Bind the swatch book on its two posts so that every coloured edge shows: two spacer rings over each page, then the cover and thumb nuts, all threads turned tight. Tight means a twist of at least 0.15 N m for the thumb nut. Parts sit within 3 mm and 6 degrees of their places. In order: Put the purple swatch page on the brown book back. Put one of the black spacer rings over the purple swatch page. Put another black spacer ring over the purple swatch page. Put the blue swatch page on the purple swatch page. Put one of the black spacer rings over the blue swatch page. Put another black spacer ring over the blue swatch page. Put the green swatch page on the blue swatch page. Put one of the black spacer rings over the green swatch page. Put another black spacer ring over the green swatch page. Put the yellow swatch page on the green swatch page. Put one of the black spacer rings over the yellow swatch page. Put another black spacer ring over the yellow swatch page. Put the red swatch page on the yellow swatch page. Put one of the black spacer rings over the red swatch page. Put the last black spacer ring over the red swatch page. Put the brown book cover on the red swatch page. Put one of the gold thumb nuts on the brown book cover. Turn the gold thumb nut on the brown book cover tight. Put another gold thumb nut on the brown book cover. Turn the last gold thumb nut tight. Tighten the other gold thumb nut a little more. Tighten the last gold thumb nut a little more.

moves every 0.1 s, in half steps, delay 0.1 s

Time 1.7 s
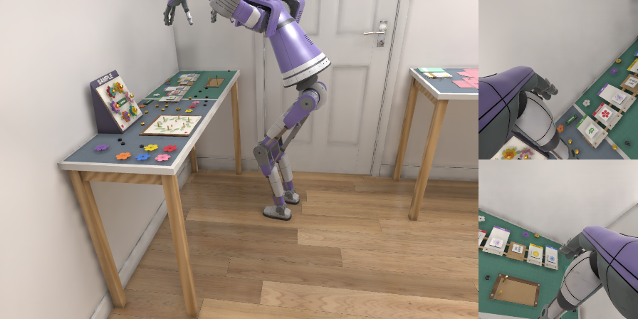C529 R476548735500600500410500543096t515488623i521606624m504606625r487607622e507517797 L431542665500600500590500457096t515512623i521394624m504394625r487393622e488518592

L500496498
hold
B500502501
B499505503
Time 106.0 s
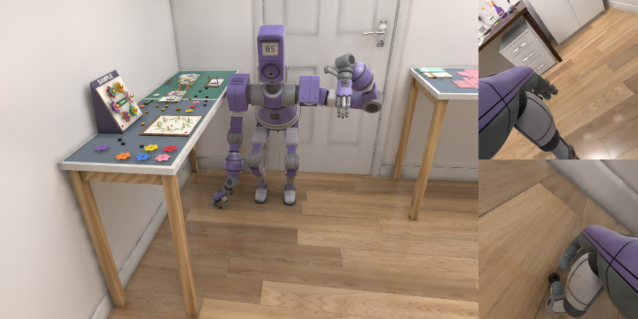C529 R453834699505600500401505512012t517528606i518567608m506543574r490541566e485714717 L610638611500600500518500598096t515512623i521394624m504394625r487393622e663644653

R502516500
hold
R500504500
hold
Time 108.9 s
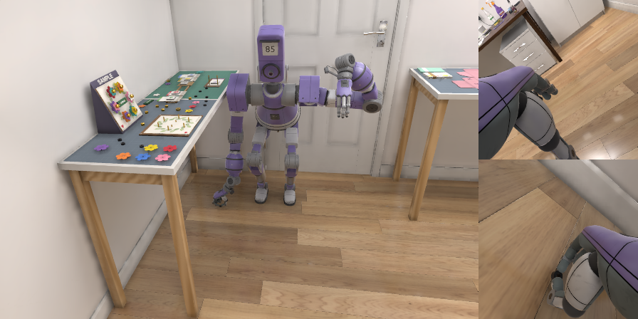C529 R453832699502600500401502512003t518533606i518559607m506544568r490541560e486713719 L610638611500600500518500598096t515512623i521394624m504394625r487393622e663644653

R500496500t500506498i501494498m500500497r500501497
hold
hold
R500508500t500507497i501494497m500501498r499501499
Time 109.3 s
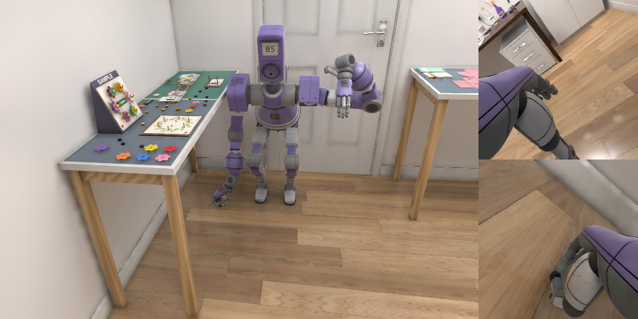C529 R453830699502600499401502512002t518533607i518558608m506544564r490542557e486713722 L610638611500600500518500598096t515512623i521394624m504394625r487393622e663644653

R500516500
R502520500
R500518502
R500516500
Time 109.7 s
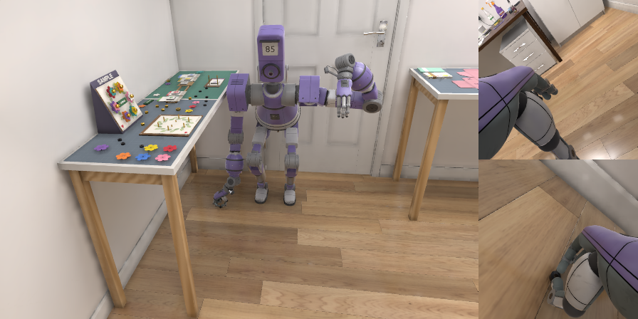C529 R453833699502600499401502512003t518533607i518558608m506545563r489542556e486714717 L610638611500600500518500598096t515512623i521394624m504394625r487393622e663644653

R500512498
R500506500
hold
hold
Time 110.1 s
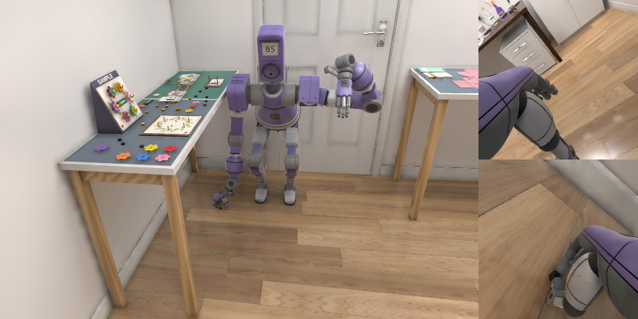C529 R453835699502600499401502512003t518533607i518558608m506545563r489542556e486715713 L610638611500600500518500598096t515512623i521394624m504394625r487393622e663644653

Rt501505498i501495498
Rt500502499i500498499
Rt500499500i500501500
Ri500502500
Rt500497500i500503500
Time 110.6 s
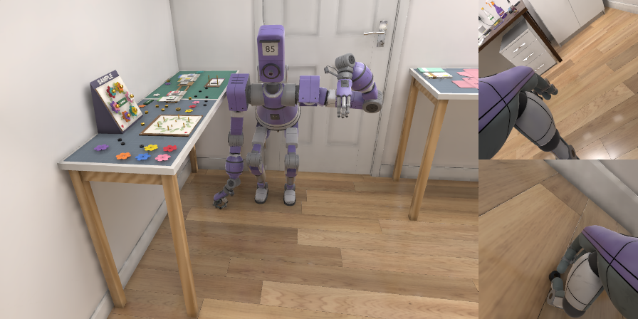C529 R453835699502600499401502512003t518533607i518558608m506545563r489542556e486715713 L610638611500600500518500598096t515512623i521394624m504394625r487393622e663644653

Rt500494500i499507500m500499504r500499503
Rt500495501i499507500m500499506r501498506
Rt499497500m500500506r501498508
Rm500500506
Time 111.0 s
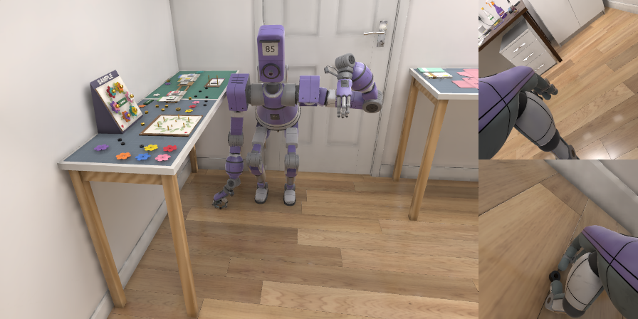C529 R453836699502600499401502512011t518528607i518564608m506544566r490541559e486715712 L610638611500600500518500598096t515512623i521394624m504394625r487393622e663644653

Rt500500499m500500506r500500504
hold
hold
Rr500500501
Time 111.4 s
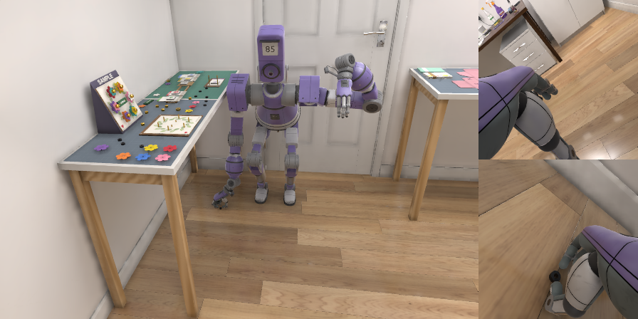C529 R453836699502600499401502512013t517527606i517567608m506543574r490540565e486715712 L610638611500600500518500598096t515512623i521394624m504394625r487393622e663644653

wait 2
R500502496
R501506492
R501508492
R500506498
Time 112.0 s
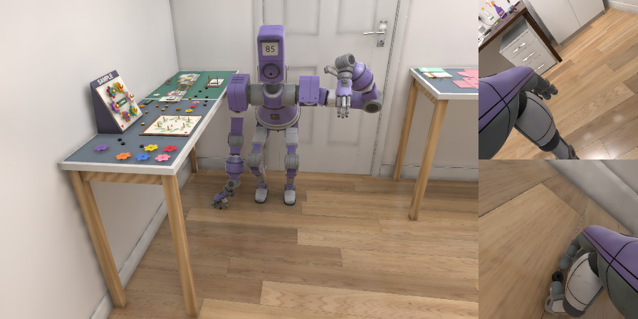C529 R453836698502600499401502512013t517527606i517567608m506543574r490540566e486716711 L610638611500600500518500598096t515512623i521394624m504394625r487393622e663644653

R500504500
hold
R502502500
hold
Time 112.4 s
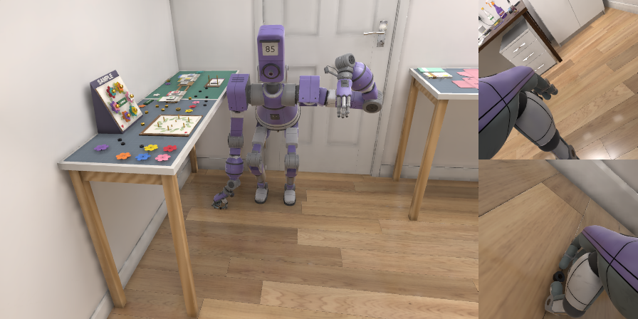C529 R453837698502600499401502512012t517527606i518566607m506543574r490540566e486716708 L610638611500600500518500598096t515512623i521394624m504394625r487393622e663644653

Rt500503500i500498501
Rt500505500i500496501
hold
Rt500503500i501495500
Ri501495500
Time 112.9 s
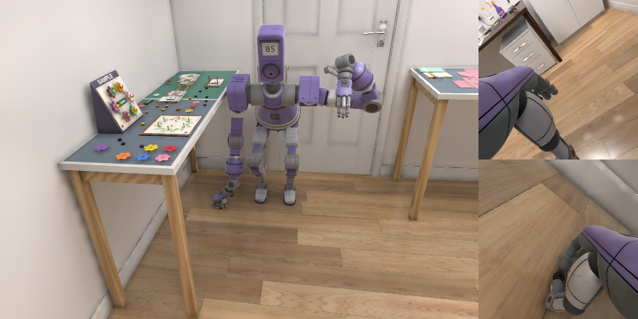C529 R452837698501600499401502512008t518531606i518564608m506543574r490540566e485716708 L610638611500600500518500598096t515512623i521394624m504394625r487393622e663644653

Rt500501500i501495500
Rt500502500i500495500
Rt500503500
Rt500499500i500499500
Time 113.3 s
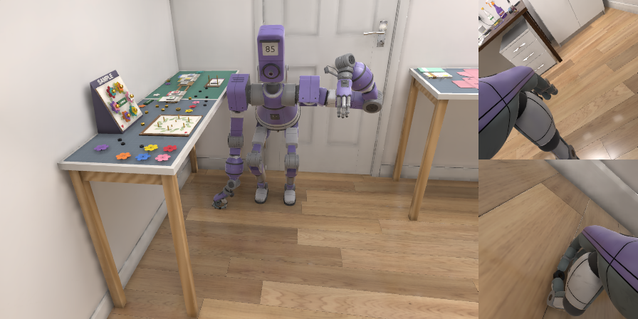C529 R452837698501600499401502512004t517533607i518561608m506543574r490540566e485716708 L610638611500600500518500598096t515512623i521394624m504394625r487393622e663644653

Rt500501498i500497498m500500498r500500498
Rt501502498i501497498m500500497r500500497
Rt501503498i501496499m500500497
Rm500500497r500500497
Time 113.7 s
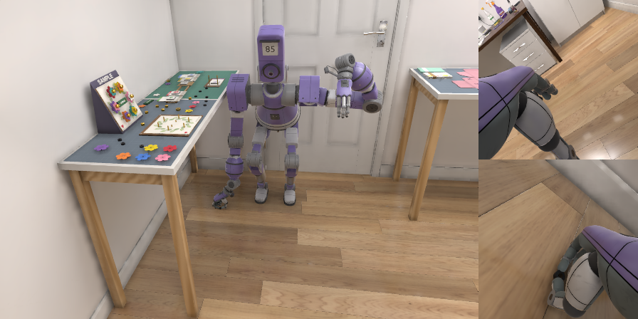C529 R453837698502600499401502512003t517533606i518560607m506544572r490540564e486716708 L610638611500600500518500598096t515512623i521394624m504394625r487393622e663644653

Rt500503499m500500497r500500497
Rm500500497
Rm500500497r500500497
Rm500500497
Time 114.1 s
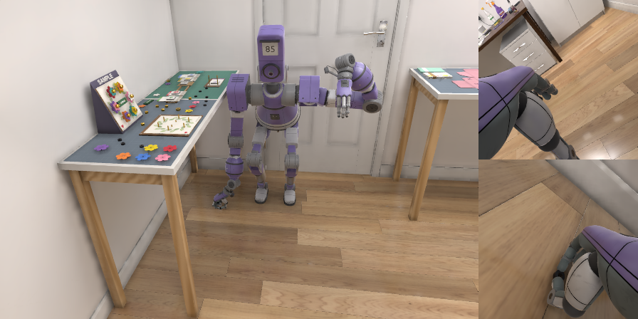C529 R453837698502600499401502512003t518534606i519560607m506544568r490540561e486716708 L610638611500600500518500598096t515512623i521394624m504394625r487393622e663644653

hold
R502496498m500501498r500501499
R502492498
R500488500
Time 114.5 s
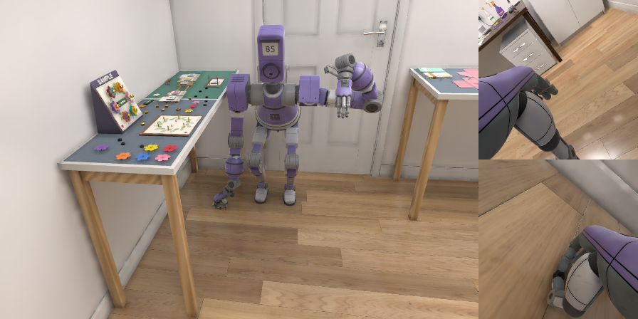C529 R453837698502600499401502512003t518534606i519560607m506544566r490540559e486716709 L610638611500600500518500598096t515512623i521394624m504394625r487393622e663644653

R500486500t500503499i500496498r500501499
R500484502
R500484502
R498484500
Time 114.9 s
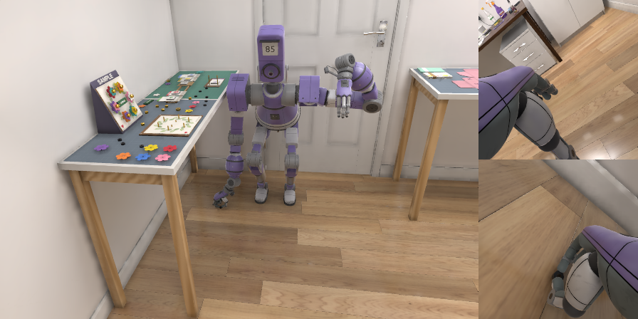C529 R453834698502600500401502512003t518533606i518559608m506545565r490542557e486715716 L610638611500600500518500598096t515512623i521394624m504394625r487393622e663644653

R498486500
hold
hold
R500500500
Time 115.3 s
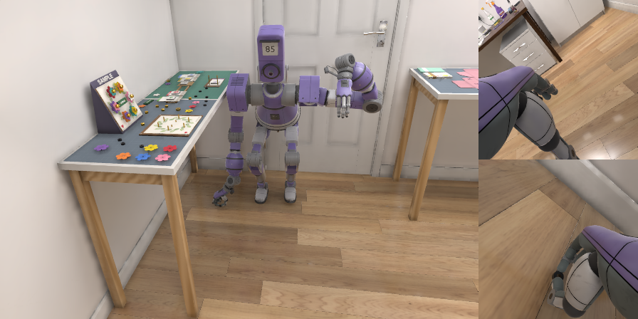C529 R453831698502600499401502512003t518533606i518559608m506545565r490542557e486713720 L610638611500600500518500598096t515512623i521394624m504394625r487393622e663644653

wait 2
B501504500
B502510500
B504517500
B505524500
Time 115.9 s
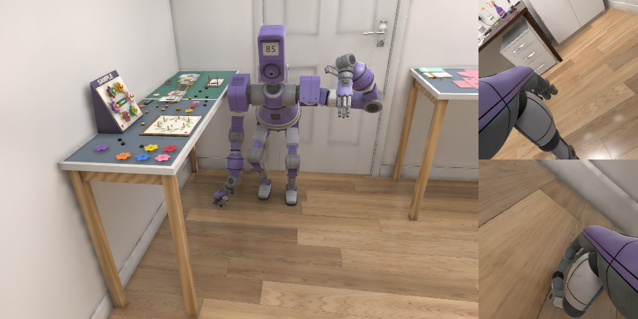C529 R455831697502600499401502512003t518533606i518559608m506545565r490542557e488713719 L612638610500600500518500598096t515512623i521394624m504394625r487393622e665644652

B506530500
B507533501
B507535501
B507534500
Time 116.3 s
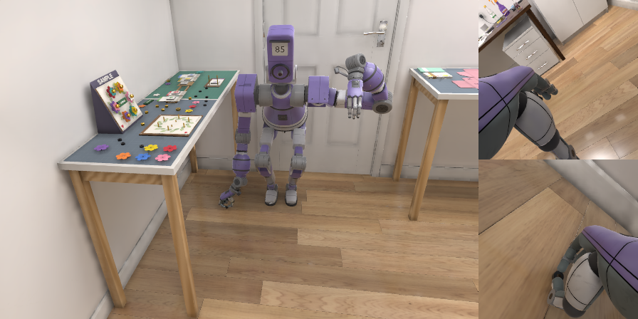C529 R466831693502600499401502511003t518533606i518559608m506545565r490542557e499713715 L623638606500600500518500598096t515512623i521394624m504394625r487393622e676644648

B507532500
B507529500
B505524501
B504519500
